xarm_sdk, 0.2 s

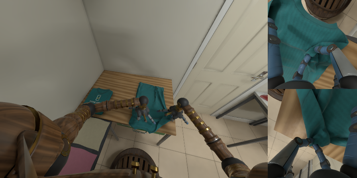R 550 -295 814, 0 -1 -100, 97 -26 0, 3, tips 0 -10 178, 146 0 157, 0 13 179, -143 0 160. L 509 10 822, 0 0 -100, -92 39 0, 25, tips 0 24 178, 144 0 159, 0 -21 178, -146 0 157. Base. Head 11 49. Camera 113 13 1696, 64 12 -76, 18 -98 0
right.set_servo_cartesian([550.3, -294.9, 813.7, 179.9, 0.3, 75.2])
right.set_gripper_position(13)
right.move_thumb(0.0, -9.8, 178.2)
right.move_index(145.8, 0.0, 157.1)
right.move_middle(0.2, 12.8, 179.1)
right.move_ring(-143.4, 0.0, 160.0)
left.set_servo_cartesian([509.0, 10.3, 821.5, -179.8, 0.0, -112.7])
left.set_gripper_position(110)
left.move_thumb(0.0, 23.7, 178.3)
left.move_index(144.4, -0.1, 159.1)
left.move_middle(0.1, -21.1, 178.3)
left.move_ring(-145.6, 0.0, 157.3)
base.move(0.0, 0.0, 0.0)
head.move(10.6, 49.0)

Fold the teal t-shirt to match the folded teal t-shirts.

right.set_servo_cartesian([550.5, -295.1, 813.5, 179.9, 0.4, 75.2])
right.set_gripper_position(0)
right.move_thumb(0.0, -1.5, 173.3)
right.move_index(145.4, 0.0, 157.4)
right.move_middle(0.0, 3.7, 174.2)
right.move_ring(-147.3, 0.0, 156.0)
left.set_servo_cartesian([508.9, 9.3, 824.9, -179.8, 0.0, -112.7])
left.set_gripper_position(187)
left.move_thumb(0.0, 30.7, 178.3)
left.move_index(146.6, -0.1, 156.9)
left.move_middle(0.1, -30.2, 178.3)
left.move_ring(-145.6, 0.0, 157.2)
base.move(0.1, -0.1, 0.0)
